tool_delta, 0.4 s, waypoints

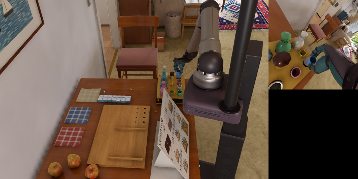R 244 1095 1609, 0 100 0, -41 0 91, 27, tips 15 26 124, 24 68 125, 7 68 125, -10 43 56, -22 41 51. Base. Camera 1200, -4 61 79, 100 7 0

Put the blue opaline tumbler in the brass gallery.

R498497506500500500485t501510498i499494499m500496498r500499500l501499500 B500500500
